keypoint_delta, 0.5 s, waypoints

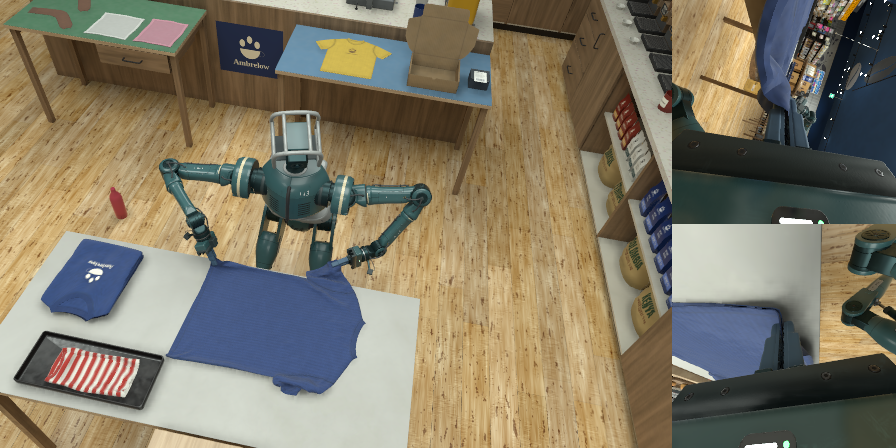R -382 1782 1321, 33 89 -32, 18 28 94, 3. L 123 1787 1334, -91 13 -39, -8 -99 -14, 3. Base. Camera 2618, 5 75 66, 100 -7 0

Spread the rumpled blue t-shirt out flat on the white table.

R499491493498500497500502505 L494440467501542511502529521 B500500500
